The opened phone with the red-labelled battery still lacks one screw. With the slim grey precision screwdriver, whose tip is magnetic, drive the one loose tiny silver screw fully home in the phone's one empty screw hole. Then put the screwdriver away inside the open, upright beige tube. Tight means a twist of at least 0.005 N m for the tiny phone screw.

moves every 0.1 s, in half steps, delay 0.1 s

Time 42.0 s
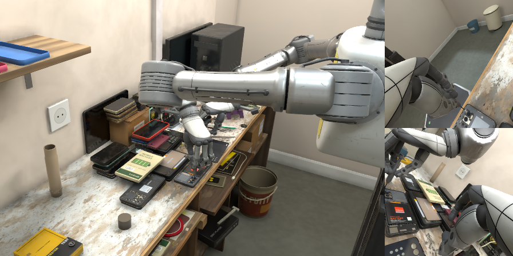C528 R518658539460591486414458472012t516531622i518571624m507547580r489544571e620594610 L511659489503600491445509583001t517457633i526441636m507440635r489435630e487576443

hold
hold
hold
hold
hold
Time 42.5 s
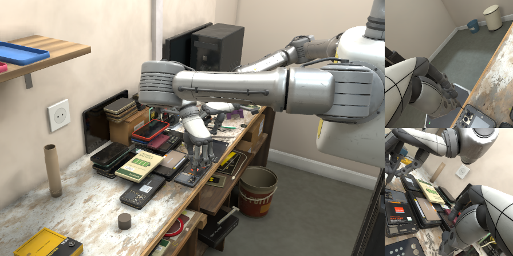C528 R518658539460591486414458472012t516531622i518571624m507547580r489544571e620594610 L511659489503600491445509583001t517457633i526441636m507440635r489435630e487576443

hold
hold
L502498496
L502496496
hold
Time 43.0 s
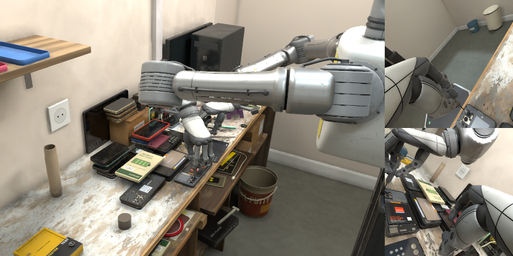C528 R518658539460591486414458472012t516531622i518571624m507547580r489544571e620594610 L511659489503600491445509583001t517457633i526441636m507440635r489435630e487576442

L501496499
hold
hold
hold
L502500496
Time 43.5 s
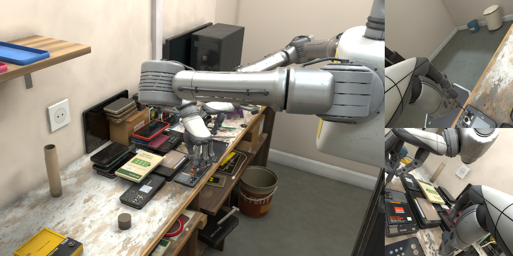C528 R518658539460591486414458472012t516531622i518571624m507547580r489544571e620594610 L511658489503600491445509583001t517457633i526441636m507440635r489435630e487576442

hold
L500502497
hold
hold
hold
